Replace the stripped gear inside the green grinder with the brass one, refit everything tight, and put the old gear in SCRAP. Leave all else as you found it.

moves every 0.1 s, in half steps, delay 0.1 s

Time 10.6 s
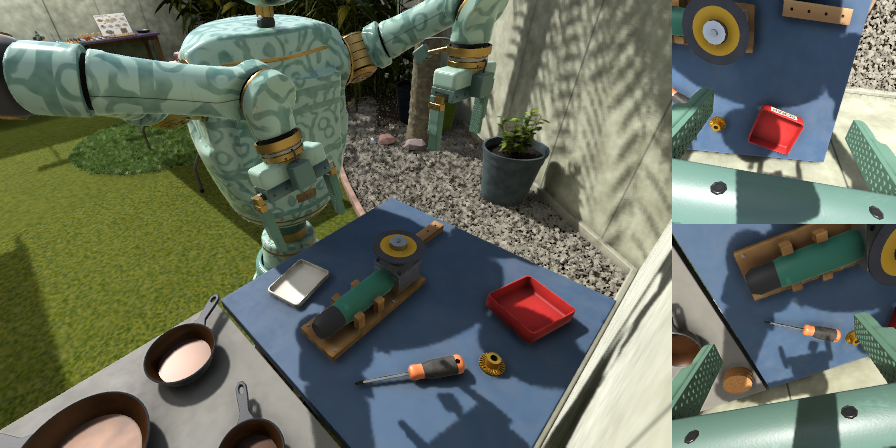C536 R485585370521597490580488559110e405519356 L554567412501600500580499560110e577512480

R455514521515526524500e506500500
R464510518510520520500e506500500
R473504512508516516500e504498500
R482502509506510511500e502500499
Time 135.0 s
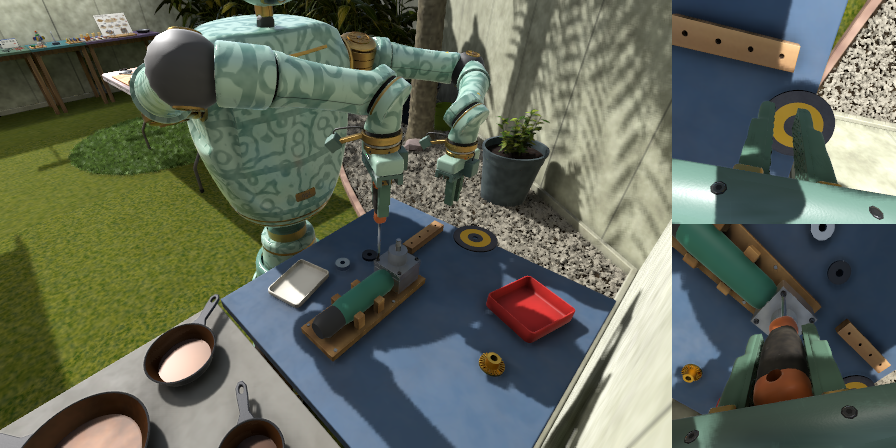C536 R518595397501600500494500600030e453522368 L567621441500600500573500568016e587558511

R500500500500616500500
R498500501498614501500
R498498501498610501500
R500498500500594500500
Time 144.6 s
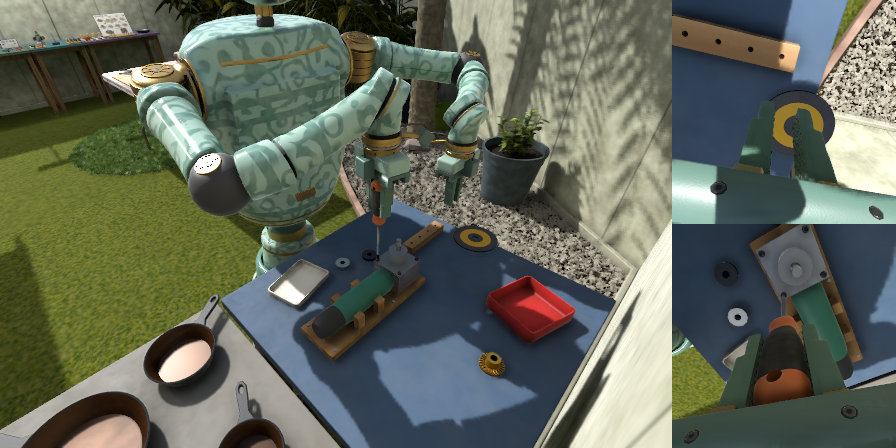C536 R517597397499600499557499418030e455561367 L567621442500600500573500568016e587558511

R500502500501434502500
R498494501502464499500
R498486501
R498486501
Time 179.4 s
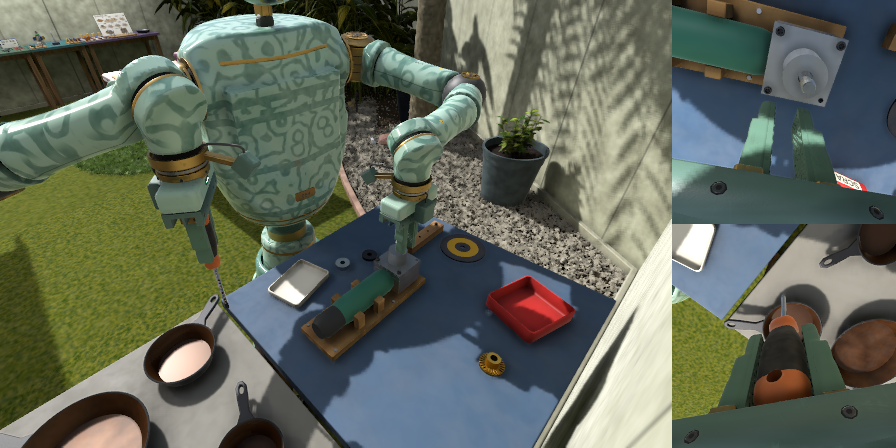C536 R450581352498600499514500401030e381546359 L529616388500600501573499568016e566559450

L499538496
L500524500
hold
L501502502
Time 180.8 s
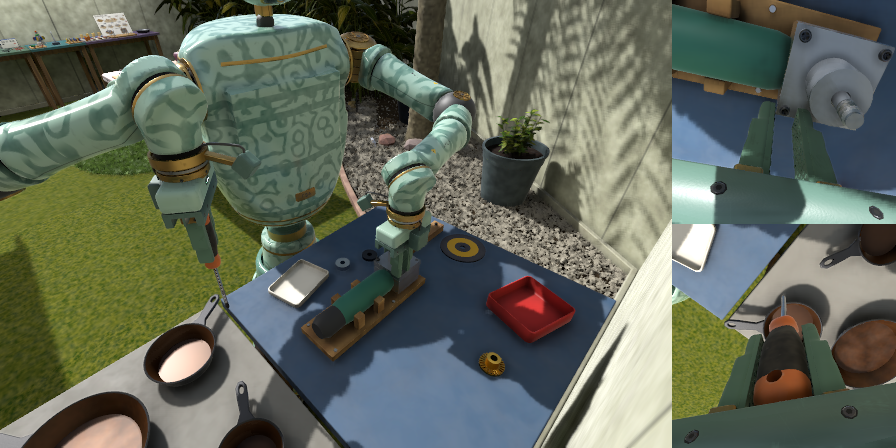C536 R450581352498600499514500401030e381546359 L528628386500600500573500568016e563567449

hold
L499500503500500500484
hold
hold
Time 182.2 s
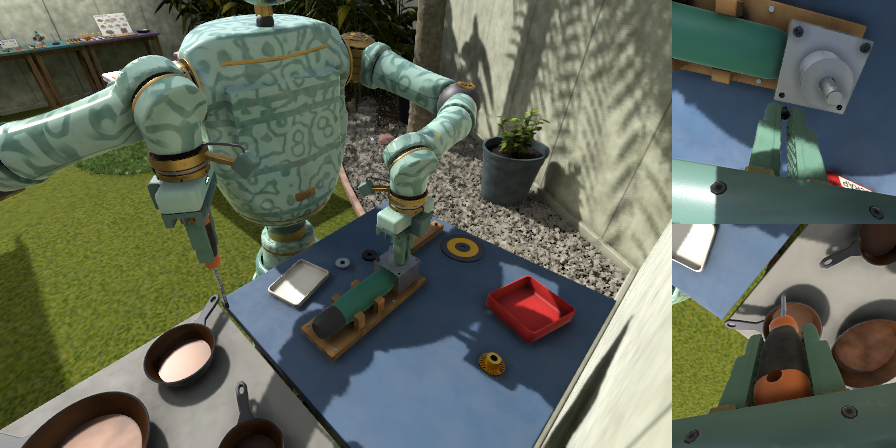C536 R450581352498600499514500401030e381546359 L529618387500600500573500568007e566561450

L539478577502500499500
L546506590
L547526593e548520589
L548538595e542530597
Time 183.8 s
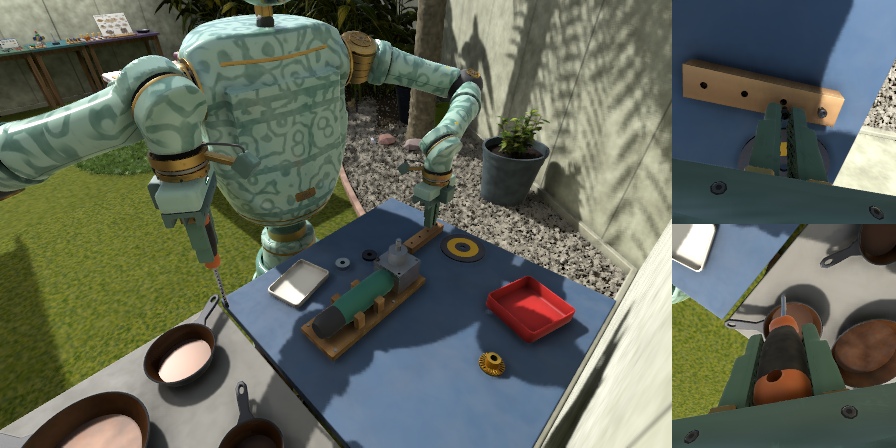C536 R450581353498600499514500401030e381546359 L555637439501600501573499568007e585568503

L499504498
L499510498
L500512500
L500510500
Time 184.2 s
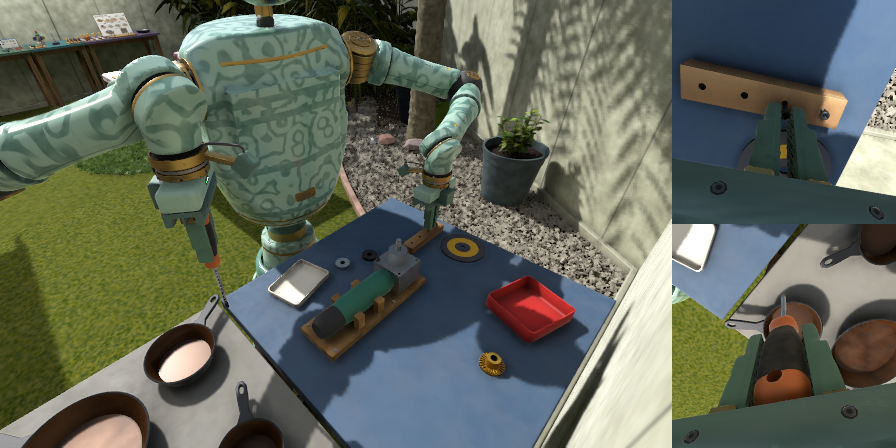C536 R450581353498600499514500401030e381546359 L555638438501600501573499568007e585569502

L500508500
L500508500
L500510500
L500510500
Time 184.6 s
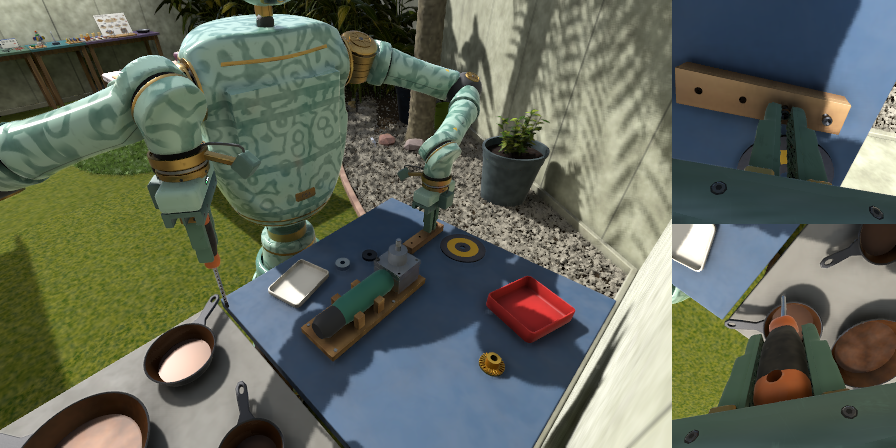C536 R450581353498600499514500401030e381546359 L555640438501600501573499568007e584570502

hold
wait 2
L500502500
L500500500500500500510
hold
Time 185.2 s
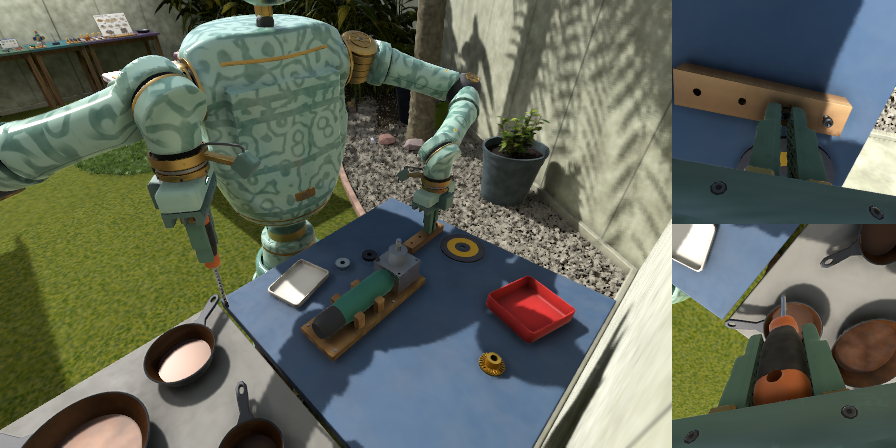C536 R450581353498600499514500401030e381546359 L555641438501600501573499568008e584570502

hold
hold
hold
L501492502
L501484502
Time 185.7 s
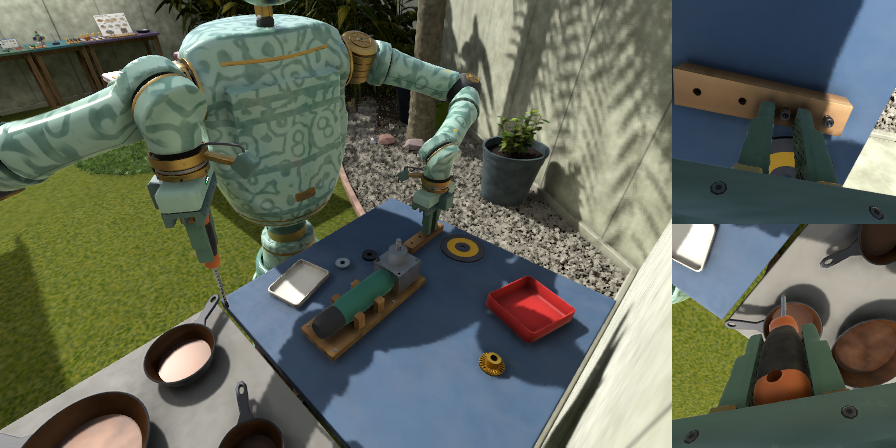C536 R450581353498600499514500401030e381546359 L555641438501600501573499568017e584570502

L500478500
L497472499
L490466491
L480464480
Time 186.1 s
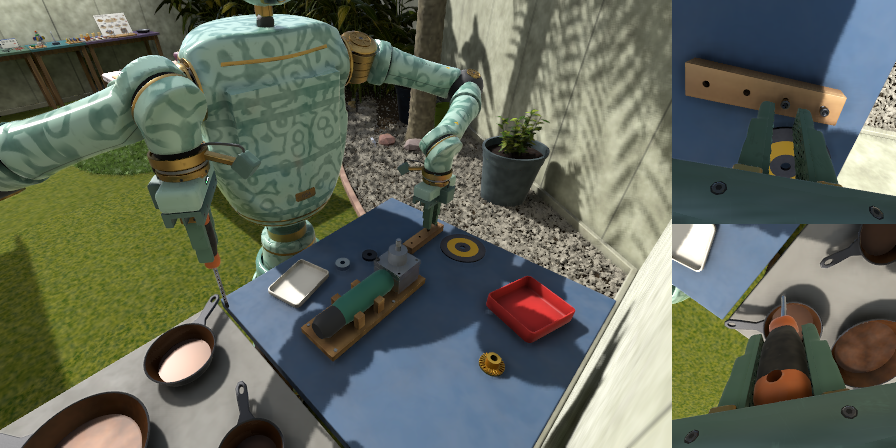C536 R450581353498600499514500401030e381546359 L555635438501600501573499568017e585568502

L462462461
L445462444
L436464432
L433462429
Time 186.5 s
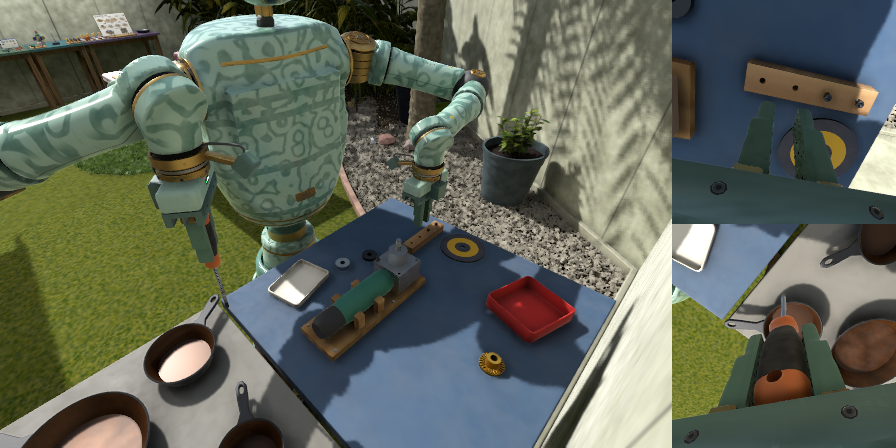C536 R450581353498600499514499401030e381546359 L545627428501600501573499568017e585566491

L431464430
L431470430e463490407
L430480428e457498412
L434492431
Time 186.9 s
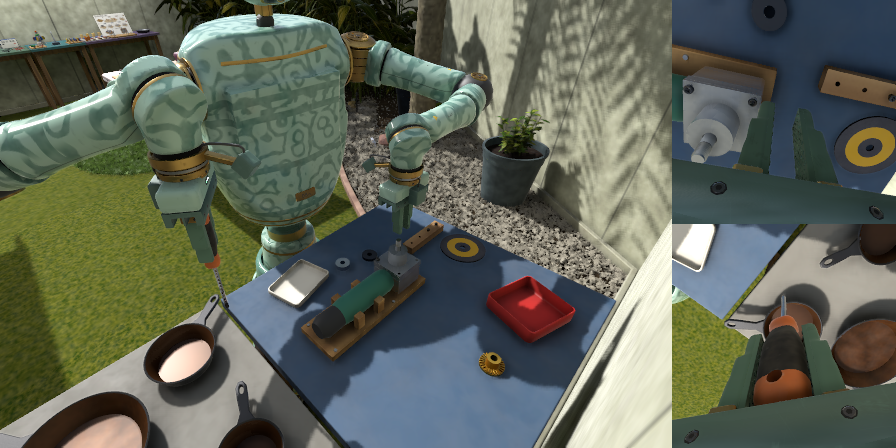C536 R450581353498600499514499401030e381546359 L530620412501600501573499568017e578563468

L440498437
L451502450
L469512469
L486518486
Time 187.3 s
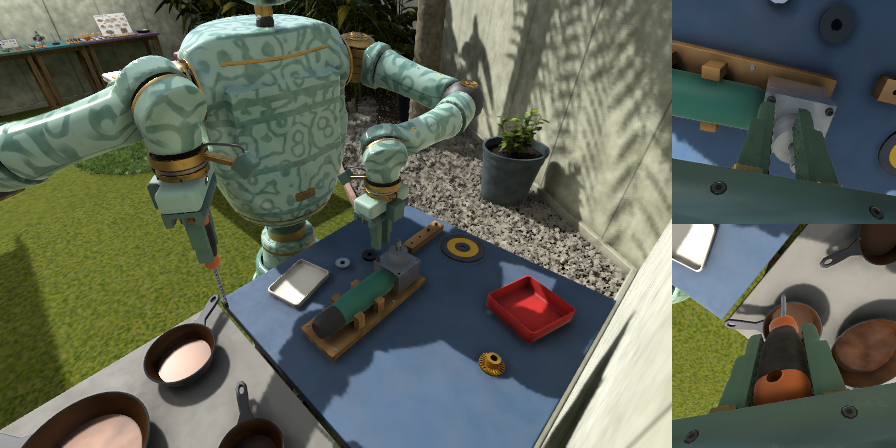C536 R450581352498600499514500401030e381546359 L518620399501600501573499568017e568562452

L497518497
L500512500
L500506500
hold
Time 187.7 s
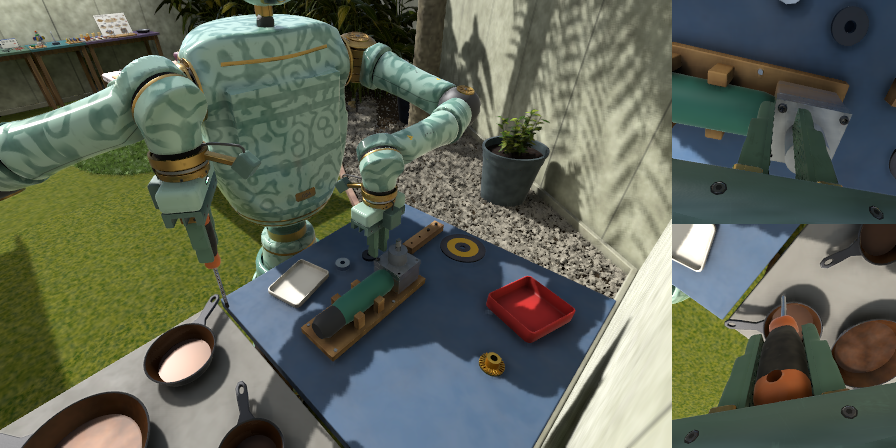C536 R450581353498600499514500401030e381546359 L517624398501600501573499568017e566565451

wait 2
L499502503
L499512503
L500522500
L500520500
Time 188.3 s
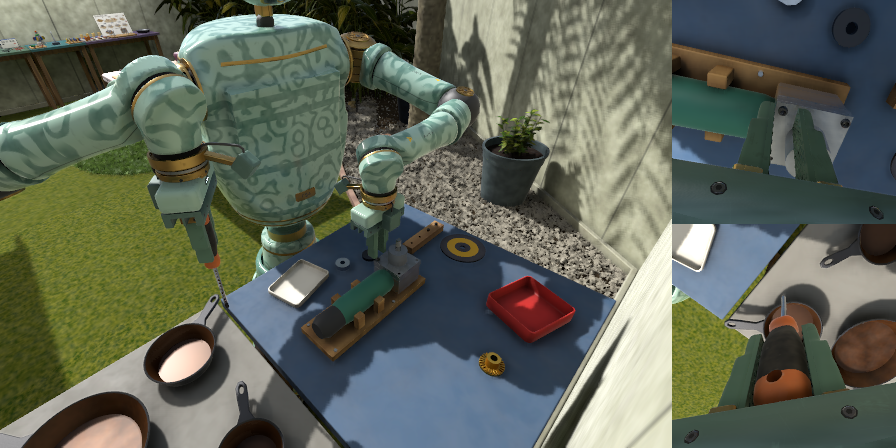C536 R450581353498600499514500401030e381546359 L517625398501600500573499568017e565566451

L500514500
hold
L499502503
hold
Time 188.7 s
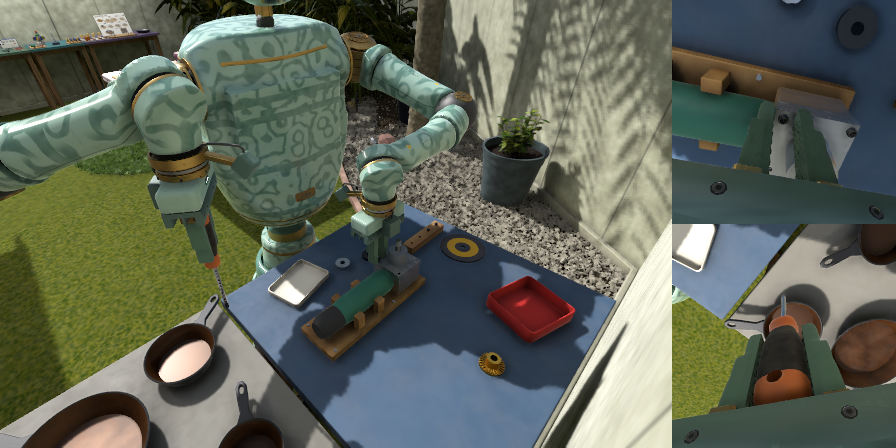C536 R450581353498600499514500401030e381546359 L517628398501600501573499568017e565568451

L500498500500500500483
L500498500
hold
hold
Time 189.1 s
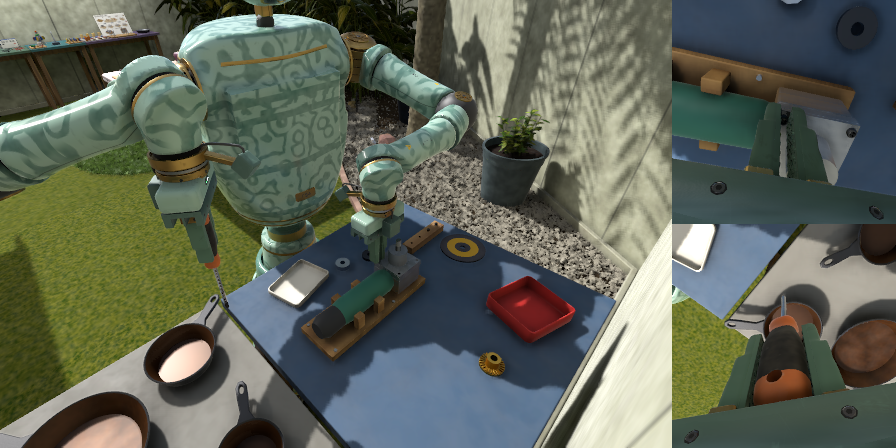C536 R450581353498600499514500401030e381546359 L517628398501600500573499568007e565568451

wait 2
L500492500
L500482500
L499474503
L501468504e504486500
L510464511
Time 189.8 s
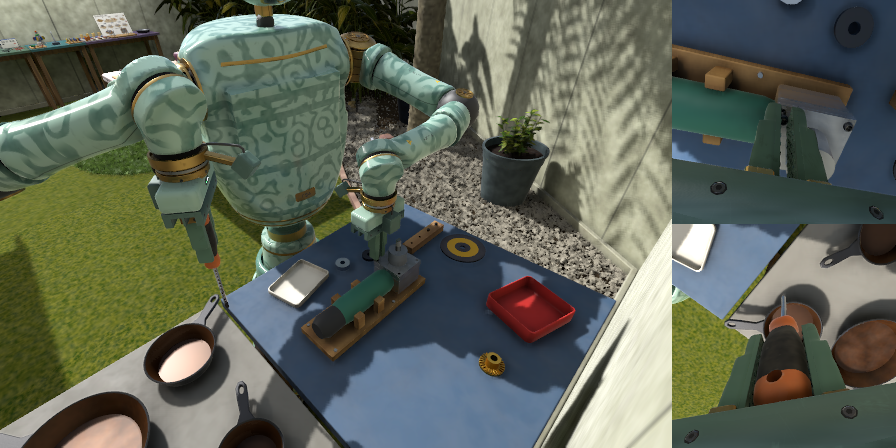C536 R450581353498600499514500401030e381546359 L517625398501600500573499568007e565566451

L520466525
L538476546
L554492565
L565514576
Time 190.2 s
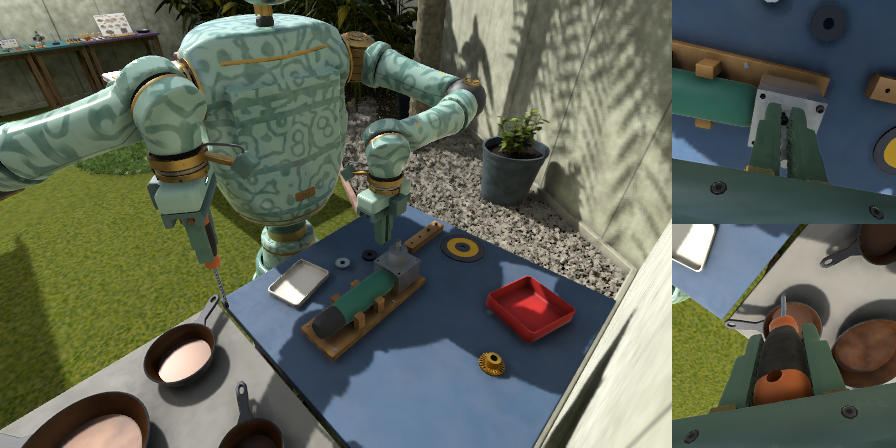C536 R450581352498600499514500401030e381546359 L522618403501600500573499568007e571562456

L568530579
L568536579e538526601
L567538577
L561538571
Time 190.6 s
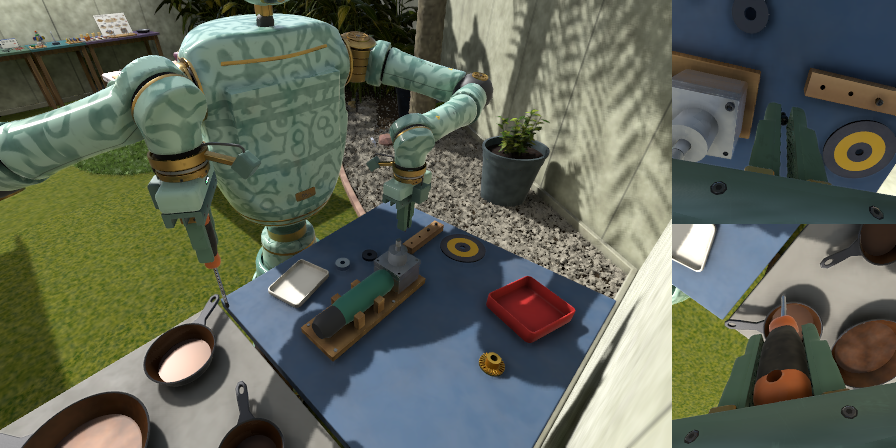C536 R450581353498600499514500401030e381546359 L537624420500600500573500568007e581565477

L547538557499498498500
L530538536
L514534516500500500500
L505526507
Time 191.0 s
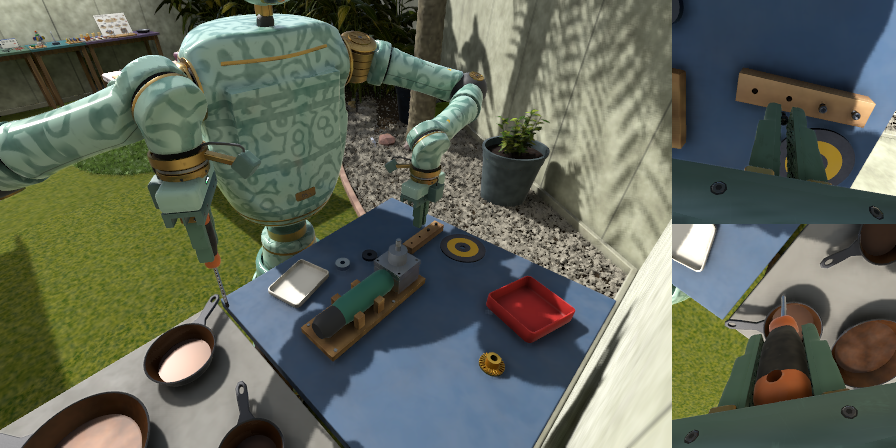C536 R450581353498600499514500401030e381546359 L547632433501600500573499568007e584568494

L501516502
hold
hold
L500500500
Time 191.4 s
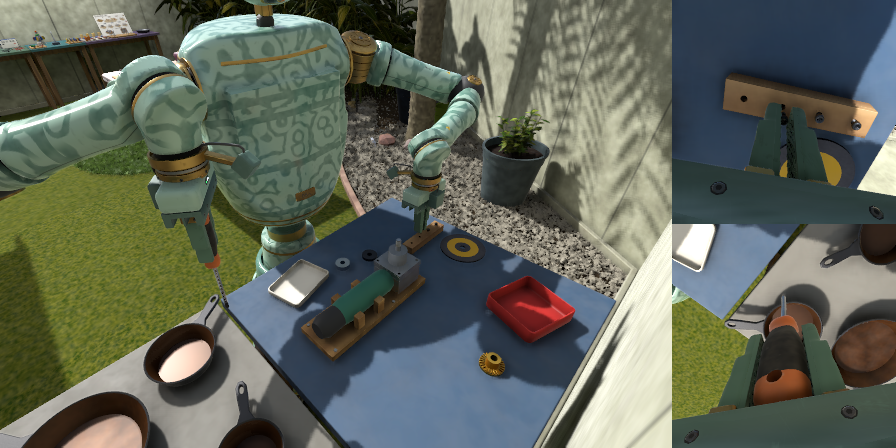C536 R450581353498600499514500401030e381546359 L548636434501600500573499568007e584570495

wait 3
L498504501
L498510501
L500512500
L500510500
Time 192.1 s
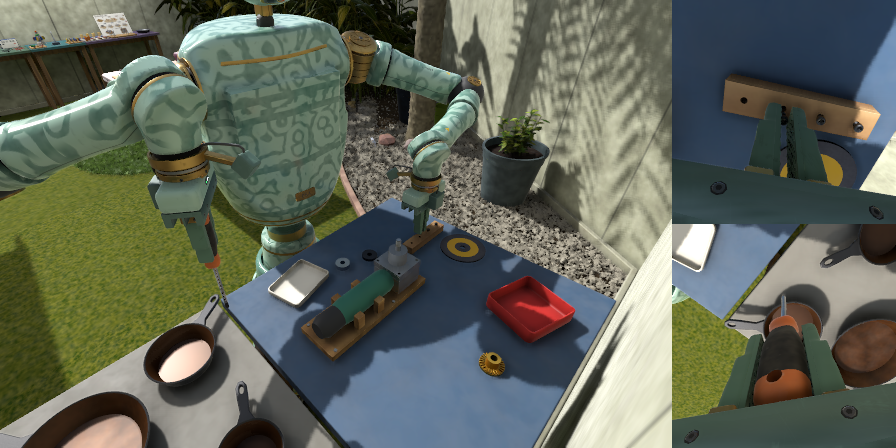C536 R450581353498600499514500401030e381546359 L548638434501600500573499568007e583571495

L500508500
L500508500
L498510501
L498510501
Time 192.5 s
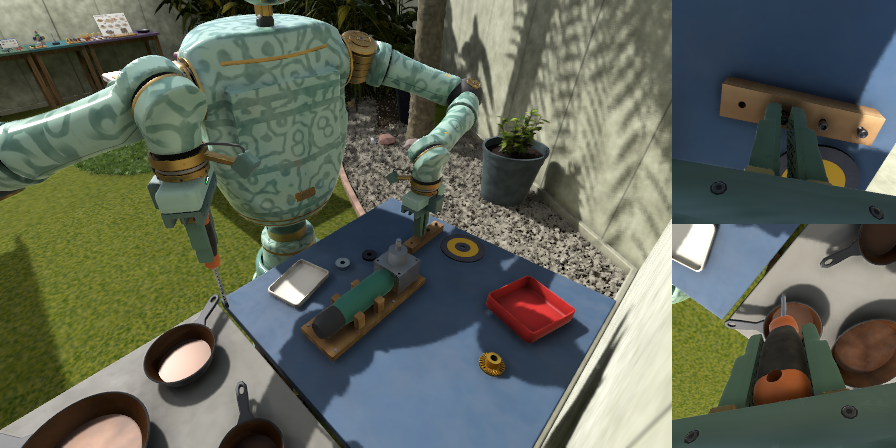C536 R450581353498600499514500401030e381546359 L548640433501600500573499568007e583572495

L500506500
hold
hold
L501502502
L501500502500500500510
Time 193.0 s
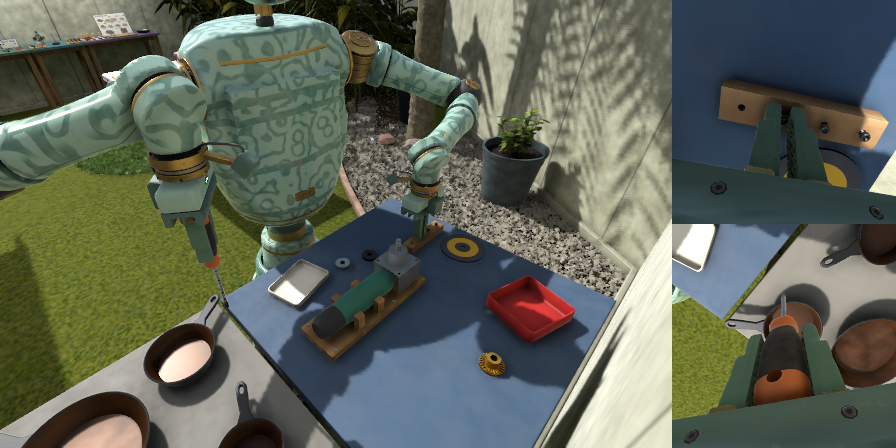C536 R450581353498600499514499401030e381546359 L548641433501600500573499568007e583573495

hold
hold
L498492501
L498484501
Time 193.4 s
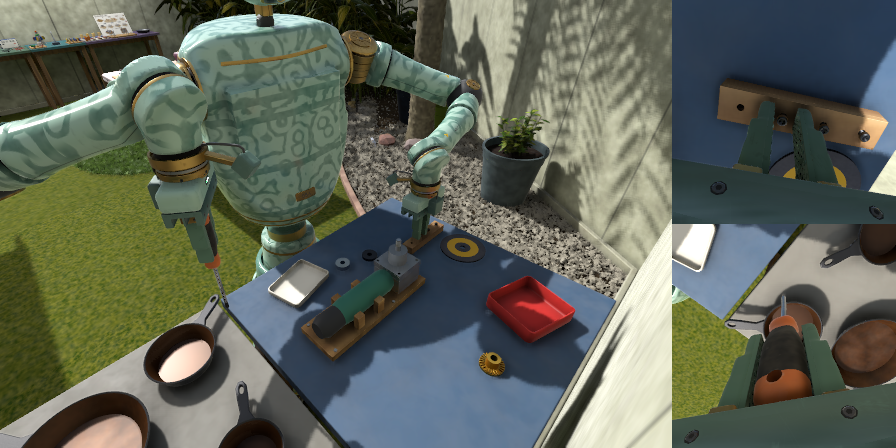C536 R450581353498600499514500401030e381546359 L548641434501600500573499568017e583572495

L500476500
L499472498
L492468490
L483464478
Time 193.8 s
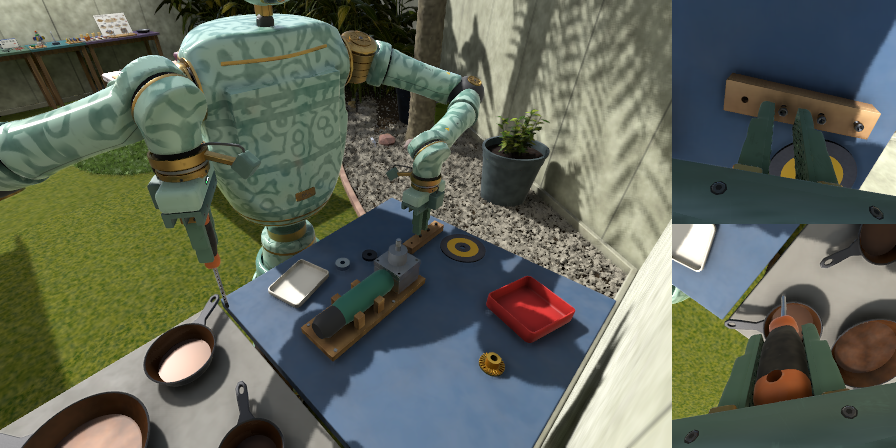C536 R450581353498600499514500401030e381546359 L548636433501600500573500568017e584570495

L467464457
L451464437
L442468430
L441474426
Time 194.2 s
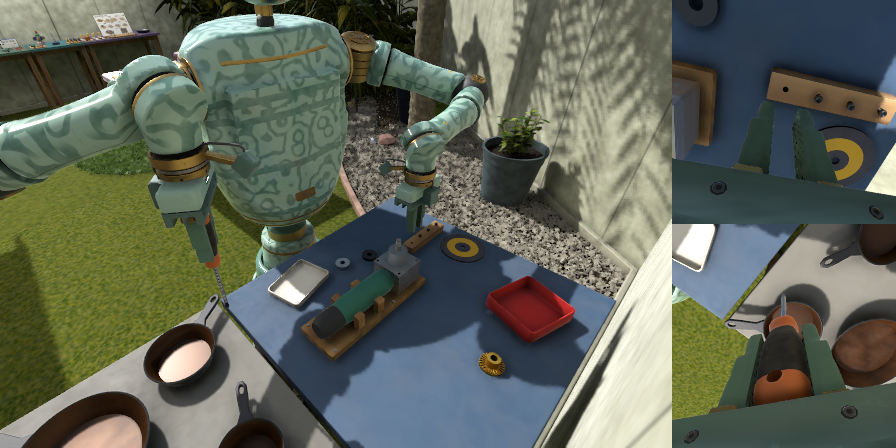C536 R450581353498600499514499401030e381546359 L539628422501600500573499568017e581567477

L448482434
L460486449
L476490470
L489492487
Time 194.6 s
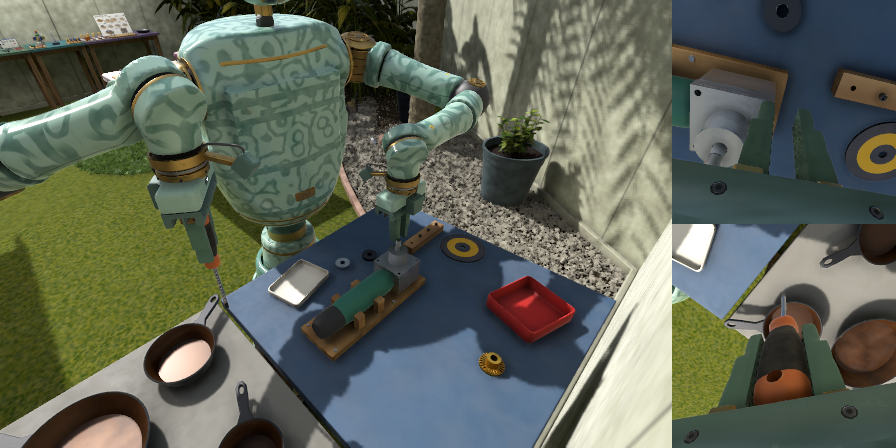C536 R450581352498600499514500401030e381546359 L529624410501600500573499568017e576565465

L497498497
L500502500e499510503
hold
hold
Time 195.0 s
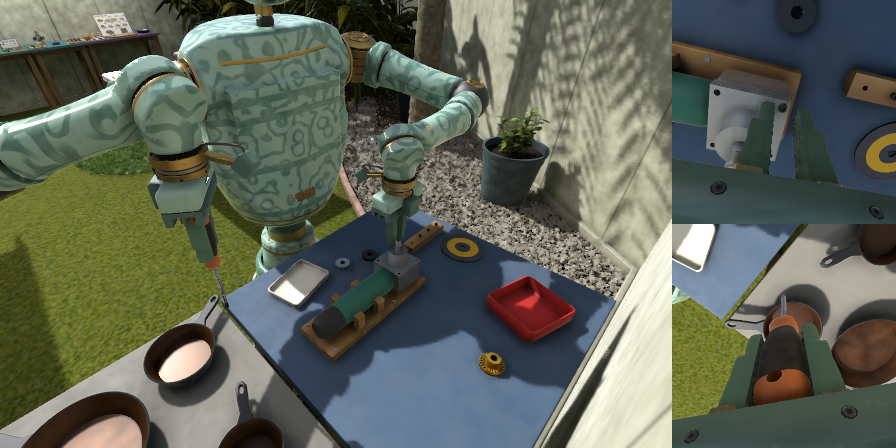C536 R450581353498600499514500401030e381546359 L528624408501600500573499568017e574565463

hold
L497500503
L497502503
L498512501
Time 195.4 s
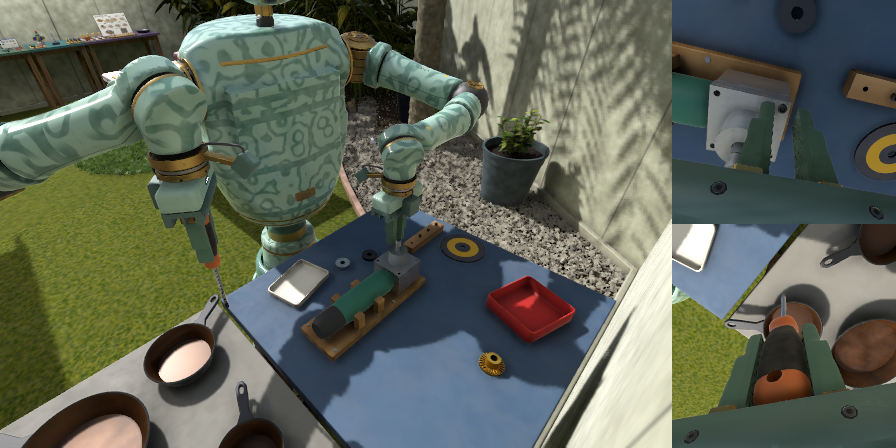C536 R450581353498600499514500401030e381546359 L528624408501600500573500568017e574566463

L498522501
L498522501
L500514500
L501506502
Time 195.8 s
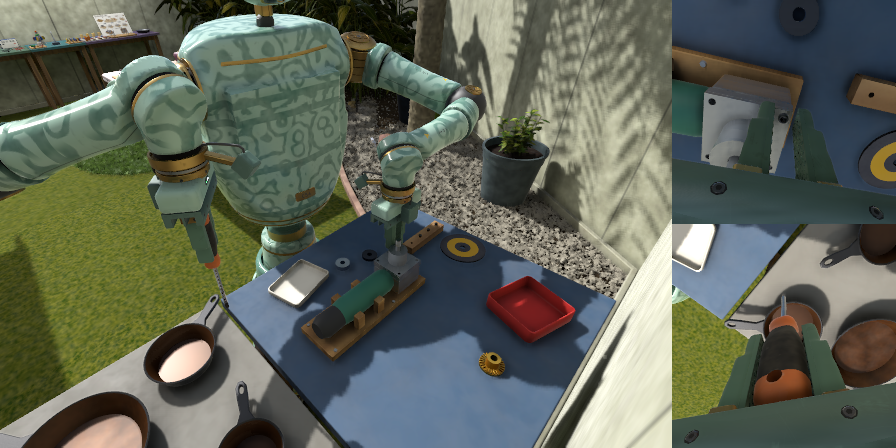C536 R450581353498600499514500401030e381546359 L528628408501600500573499569017e574569463

hold
hold
L498500501500500500483
hold
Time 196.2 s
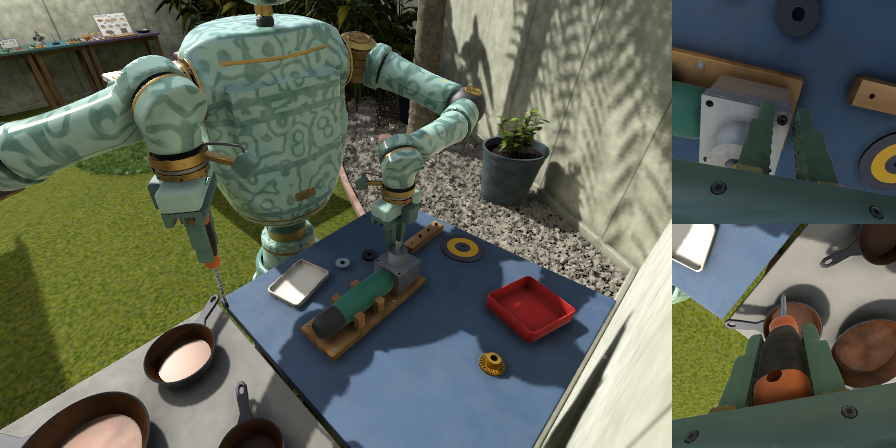C536 R450581353498600499514500401030e381546359 L528628408501600500573499568017e574569464

hold
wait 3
L500492500
L500486500
L501484502
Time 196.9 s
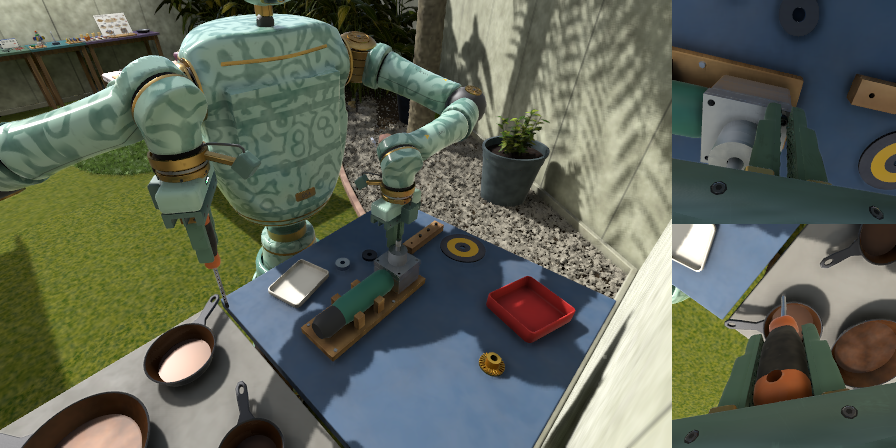C536 R450581353498600499514500401030e381546359 L528628408501600500573500568007e574568463

L501484504
L509490512
L518498525
L533508548
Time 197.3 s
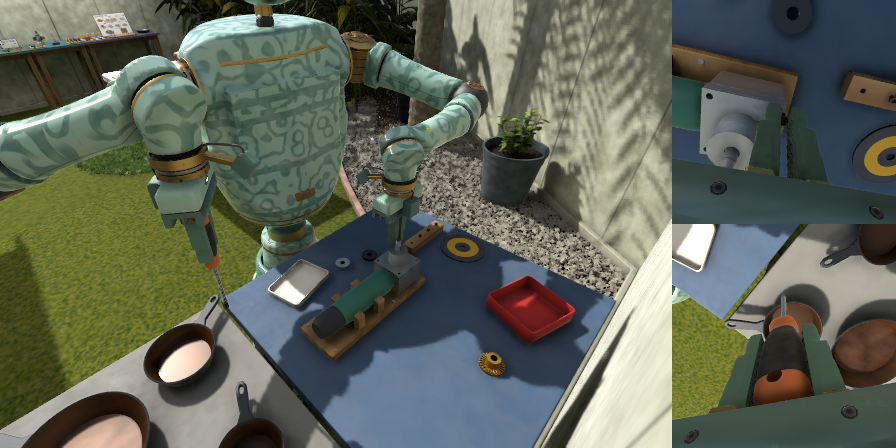C536 R450581352498600499514500401030e381546359 L530625411501600500573500568007e576566466

L546518566
L547526570
L540532562e517520575
L527532539
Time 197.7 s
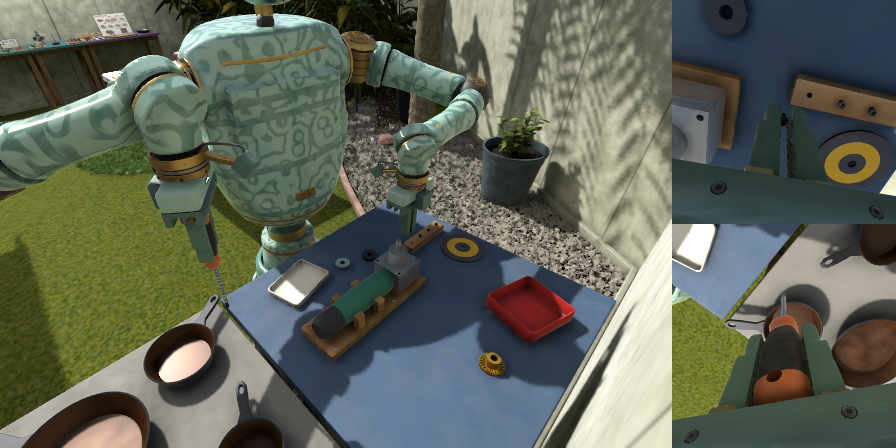C536 R450581353498600499514500401030e381546359 L539630424501600500573500568007e581568479

L514532520
L505526509
L501514502
L498506501
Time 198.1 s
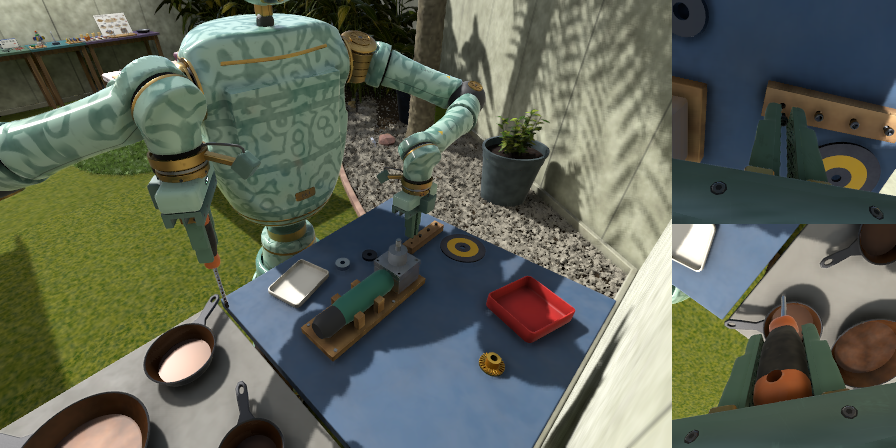C536 R450581353498600499514500401030e381546359 L541636428501600500573499568007e582572487

hold
hold
hold
L500504500
L499510498
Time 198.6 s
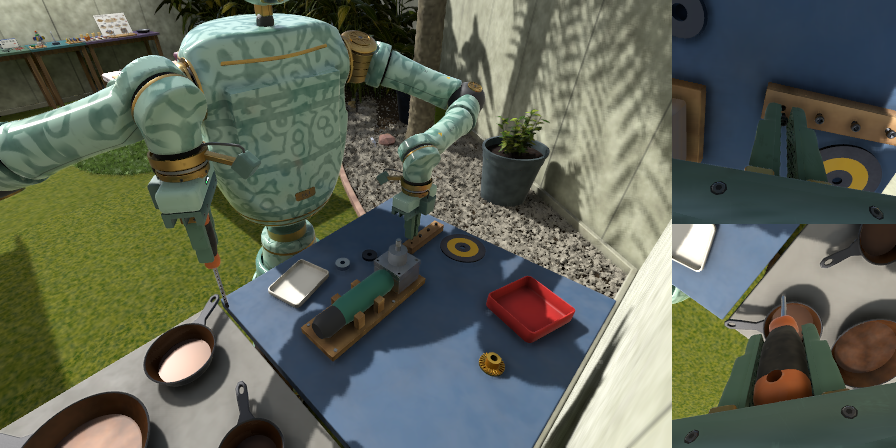C536 R450581353498600499514500401030e381546359 L541637428501600500573499568007e581572487

L499512498
L500512500
L501510502
L501508502
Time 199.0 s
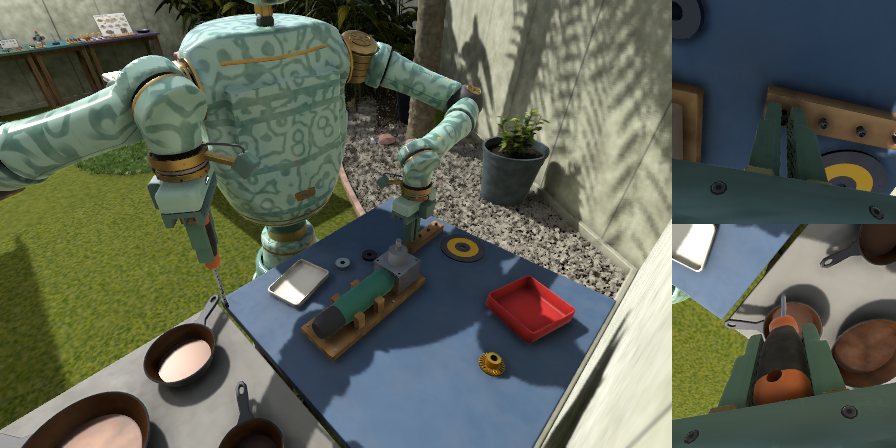C536 R450581353498600499514500401030e381546359 L541639427501600500573499568007e581574486

L500508500
L500510500
hold
hold
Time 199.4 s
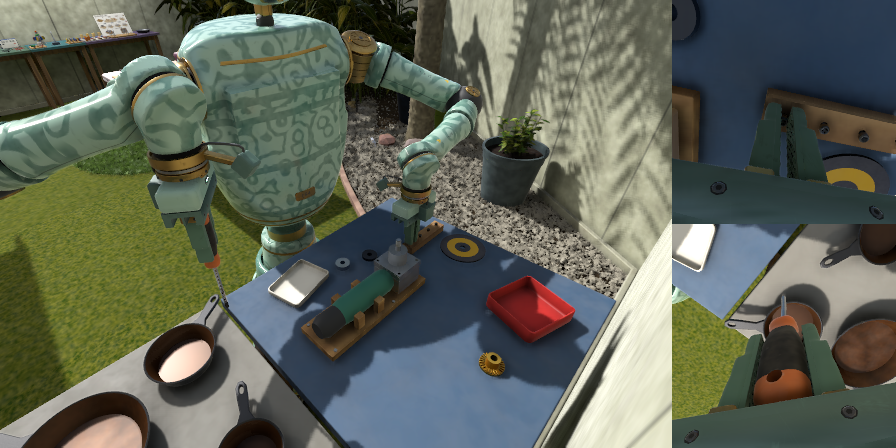C536 R450581353498600499514499401030e381546359 L541641428501600500573499568007e581574487

hold
L500502500
L500500500500500500510
hold
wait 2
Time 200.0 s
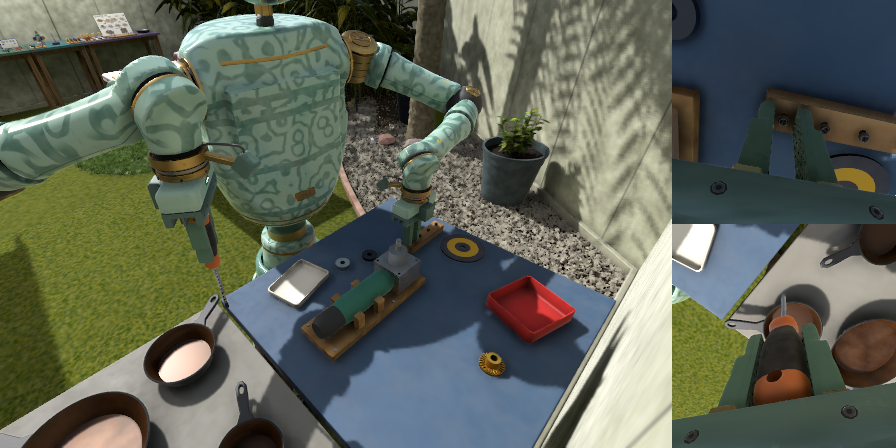C536 R450581353498600499514500401030e381546359 L541641427501600500573499568017e581575487

L499496503
L501486502
L500472500
L500454500
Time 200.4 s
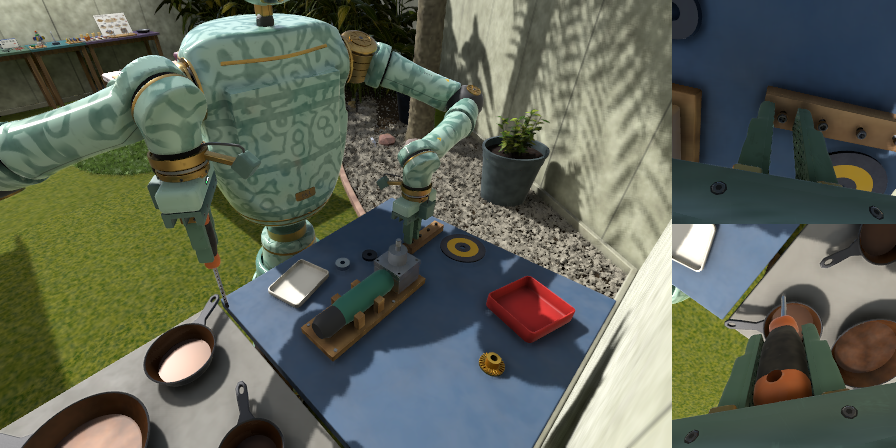C536 R450581353498600499514500401030e381546359 L541639427501600500573499568017e581574487

L499438498500500500536
L493428488
L484424470
L474426441
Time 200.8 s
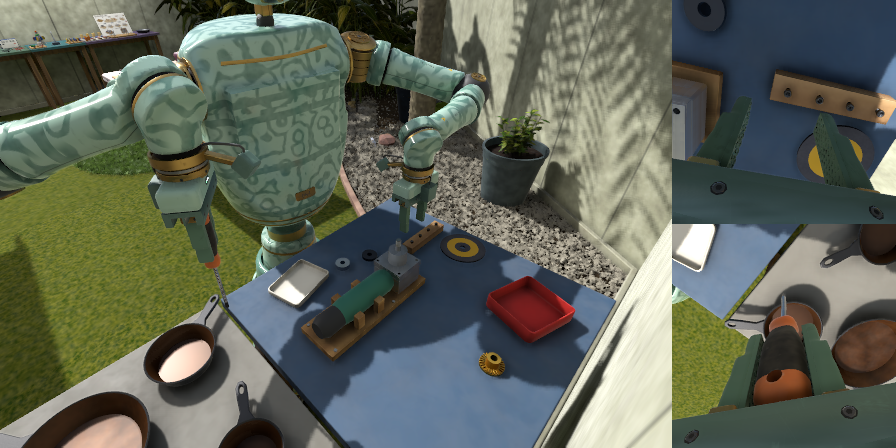C536 R450581353498600499514499401030e381546359 L540625425501600500573500568053e583567485

L466438419
L459458406
L456478405e453492407
L465494423e457504431
